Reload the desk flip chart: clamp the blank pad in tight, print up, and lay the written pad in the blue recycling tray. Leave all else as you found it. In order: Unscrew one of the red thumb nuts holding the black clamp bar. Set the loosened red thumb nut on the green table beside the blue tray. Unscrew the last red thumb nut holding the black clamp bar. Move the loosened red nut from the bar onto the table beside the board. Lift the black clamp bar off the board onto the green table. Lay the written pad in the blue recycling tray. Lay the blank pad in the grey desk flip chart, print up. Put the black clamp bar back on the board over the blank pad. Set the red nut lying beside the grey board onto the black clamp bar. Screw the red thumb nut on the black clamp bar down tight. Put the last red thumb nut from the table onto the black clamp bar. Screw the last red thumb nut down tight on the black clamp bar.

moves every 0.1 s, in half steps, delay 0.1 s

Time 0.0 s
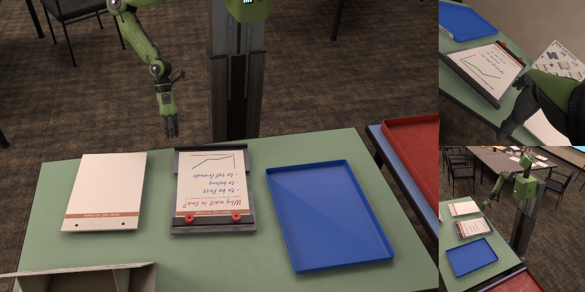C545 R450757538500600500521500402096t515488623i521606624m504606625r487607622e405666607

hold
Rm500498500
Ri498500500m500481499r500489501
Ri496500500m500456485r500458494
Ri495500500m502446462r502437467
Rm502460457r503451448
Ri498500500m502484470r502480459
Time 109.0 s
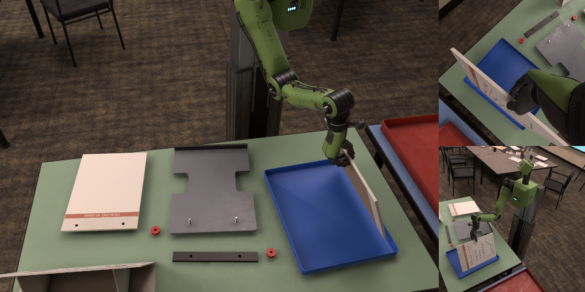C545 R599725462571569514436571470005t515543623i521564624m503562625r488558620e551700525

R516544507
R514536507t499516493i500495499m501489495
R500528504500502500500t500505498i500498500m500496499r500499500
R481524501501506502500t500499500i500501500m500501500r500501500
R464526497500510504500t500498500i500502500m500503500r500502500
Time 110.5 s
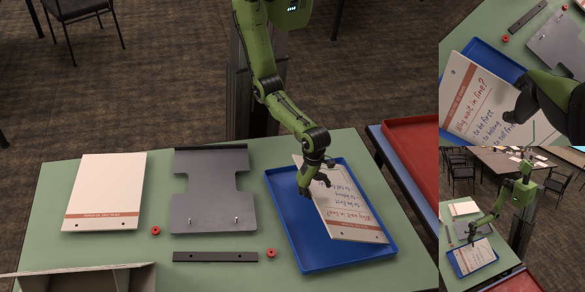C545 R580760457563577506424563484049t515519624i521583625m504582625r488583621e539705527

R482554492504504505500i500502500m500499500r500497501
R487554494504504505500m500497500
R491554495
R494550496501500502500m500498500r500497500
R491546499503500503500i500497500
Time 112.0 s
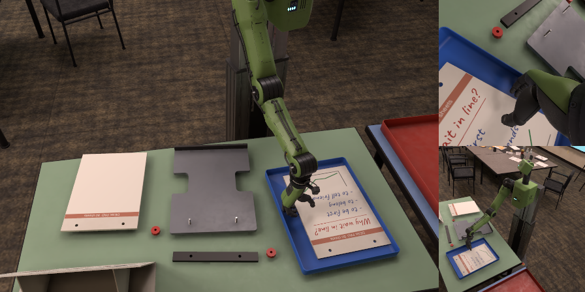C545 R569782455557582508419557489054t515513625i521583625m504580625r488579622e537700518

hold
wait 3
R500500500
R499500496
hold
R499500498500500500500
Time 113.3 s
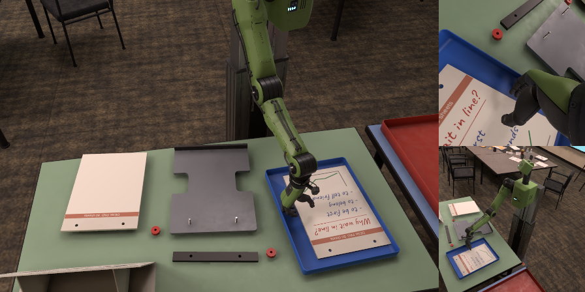C545 R568781454557582508419557489052t515513625i521580626m504580625r488580622e536700518

R495460498498500501500
R488450498499500503500
R488444496t500504500i500496500m500496500r500496500
R494440491t500505500i500495500m500495500r500495500
R506436489t500505500i500495500r500495500
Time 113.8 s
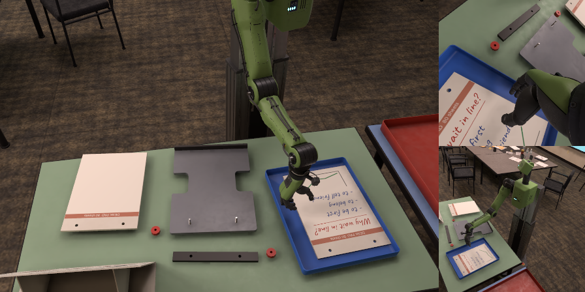C545 R566769453555583507418556488048t515515625i521578626m504578625r488578622e533703521

R528432483501500497500t500505500i500495500m500496500r500495500
R549432476502500495500t500500499i500499500m500500501
R559432475502500493500t500508499i500495499m500498500
R561430476502500493500t500502500i500499500m500498500
R560430478502498493500t500510499i500493499m500496499
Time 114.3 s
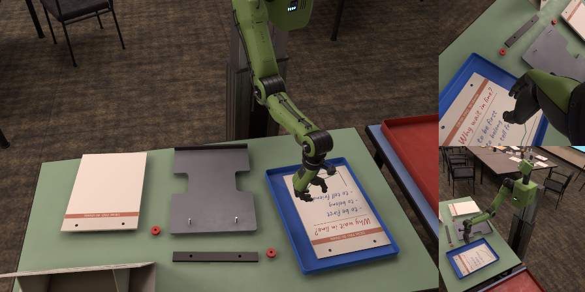C545 R576750447558581508420559489035t515522624i521571625m504574625r488572622e538699516

R553434481502498495500t500498500i500501500m500498500
R540450486
R527466492501500497500
R514484497499500498500
R504494500
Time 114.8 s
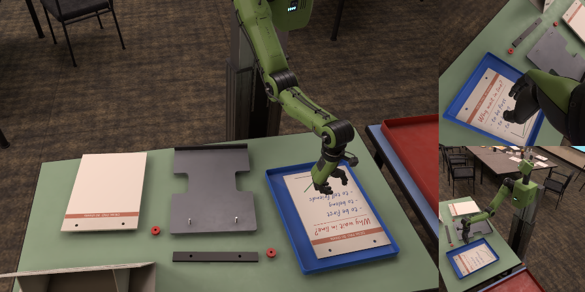C545 R587736443561579509422562489035t515522624i521572625m504572625r488572622e546690510

hold
hold
hold
B500500505
B500500514
B500500525
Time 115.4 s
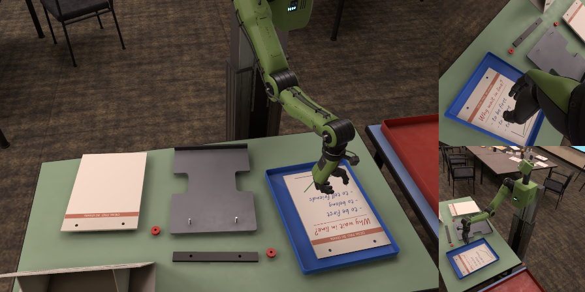C545 R588736444561579509422562489035t515522624i521572625m504572625r488572622e547690510

R503500501 B500500534
B500500543
R503500501 B500500552
B500500560
B500500566
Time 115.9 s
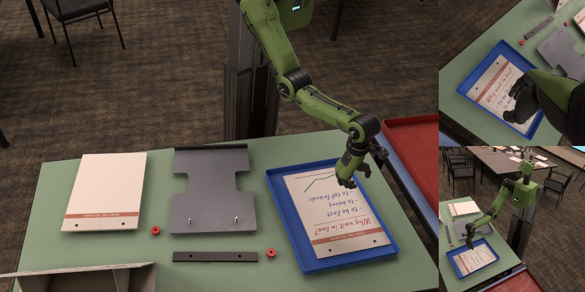C545 R609736451560578518425562478035t515522624i521572625m504572625r488572622e560690510

R502500499500498500500 B500500570
B500500575
B500500578
R501500502 B500500580
B500500580
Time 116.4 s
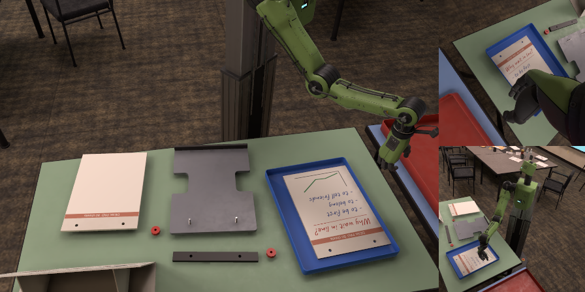C545 R648736472552578534434562458035t515522624i521572625m504572625r488572622e584689516

B500500579
B500500577
B500500574
B500500570
B500500564
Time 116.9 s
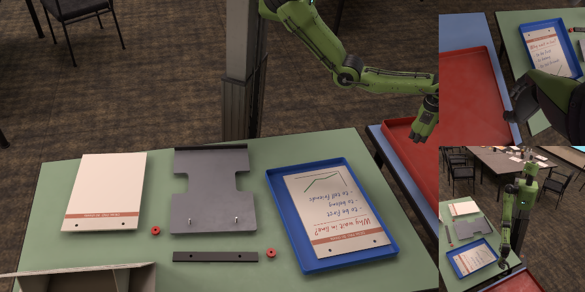C545 R681736507540578547449562440035t515522624i521572625m504572625r488572622e607689530

B500500556
R497500499 B500500548
B500500540
B500500531
R500498500 B500500521
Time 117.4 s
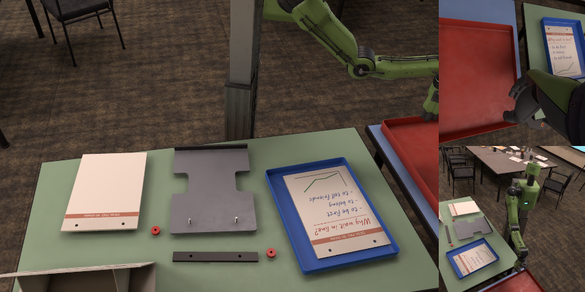C545 R697736535530579554462562431035t515522624i521572625m504572625r488572622e619690543

R500498500500502500500 B500500511
R499498498 B499500503
B495500500
B490500499
B484500499
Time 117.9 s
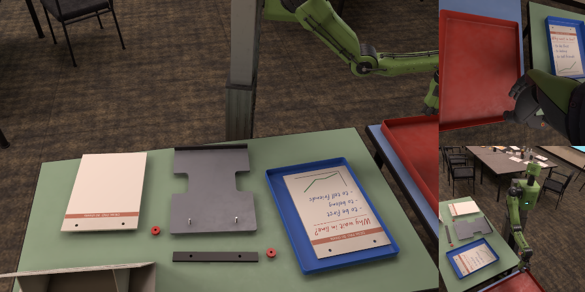C545 R699736541528579555465562430035t515522624i521572625m504572625r488572622e621690546

B478500499
B472500500
B468500500
B463500500
B458500500
